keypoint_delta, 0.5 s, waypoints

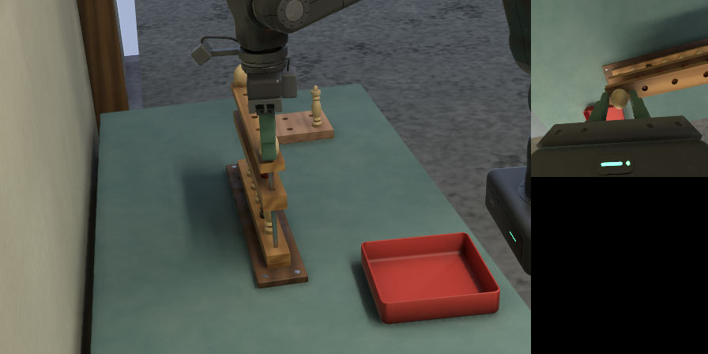R -28 525 1167, 0 100 0, 1 0 100, 38. Base. Camera 736, -3 44 90, 100 6 0

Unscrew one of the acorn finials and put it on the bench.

R499500500447500537553500464 B500500500
